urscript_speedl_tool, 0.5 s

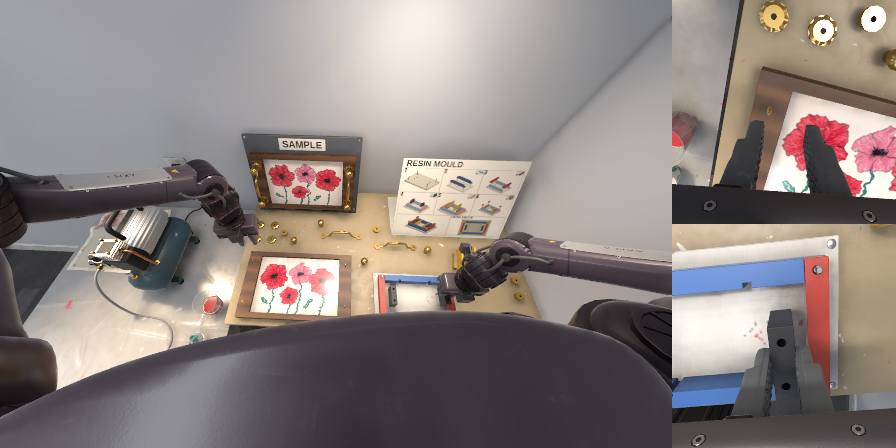R 340 698 173, 0 100 0, 100 0 -5, 17. L -283 646 326, 0 100 0, 99 0 13, 30. Base. Camera 790, 0 86 52, 100 0 0

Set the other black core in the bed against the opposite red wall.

speedl(in_tool([-0.001, 0.001, 0.060, 0.02, 0.01, 0.00]), a=5) # right
rq_move(254) # right
speedl(in_tool([0.000, 0.000, 0.000, 0.00, 0.00, 0.00]), a=5) # left
rq_move(186) # left
set_base([0.000, 0.000, 0.000])
